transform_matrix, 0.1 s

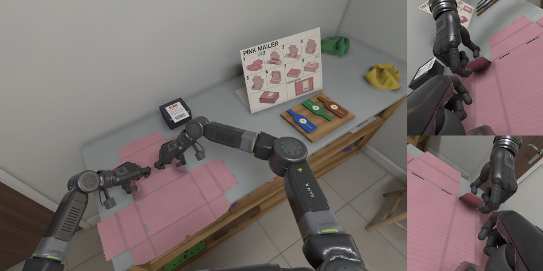R 639 -71 806, 4 15 -99, 23 96 16, 28, tips 16 17 107, 16 76 108, 6 44 75, -10 40 66, -22 39 60. L 640 55 805, 4 -15 -99, -23 96 -16, 28, tips 17 -18 106, 16 -77 108, 6 -44 75, -10 -40 66, -21 -39 60. Base. Camera 164 -11 1561, 56 -26 -78, -50 -86 -8
right matrix: -0.971 0.235 0.038 0.639 0.238 0.959 0.152 -0.071 0.000 0.156 -0.988 0.806; gripper: 0.028; thumb: 0.016 0.017 0.107; index: 0.016 0.076 0.108; middle: 0.006 0.044 0.075; ring: -0.010 0.040 0.066; little: -0.022 0.039 0.060
left matrix: -0.973 -0.226 0.035 0.640 -0.229 0.961 -0.154 0.055 0.001 -0.158 -0.987 0.805; gripper: 0.028; thumb: 0.017 -0.018 0.106; index: 0.016 -0.077 0.108; middle: 0.006 -0.044 0.075; ring: -0.010 -0.040 0.066; little: -0.021 -0.039 0.060
base: 0.000 0.000 0.000

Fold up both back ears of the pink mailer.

right matrix: -0.960 0.272 0.067 0.639 0.280 0.935 0.219 -0.064 -0.004 0.229 -0.973 0.793; gripper: 0.023; thumb: 0.016 0.022 0.106; index: 0.017 0.072 0.106; middle: 0.006 0.044 0.073; ring: -0.010 0.040 0.064; little: -0.021 0.039 0.059
left matrix: -0.963 -0.264 0.062 0.640 -0.271 0.937 -0.222 0.048 0.001 -0.231 -0.973 0.792; gripper: 0.023; thumb: 0.017 -0.022 0.106; index: 0.017 -0.073 0.107; middle: 0.006 -0.044 0.072; ring: -0.010 -0.040 0.064; little: -0.021 -0.039 0.058
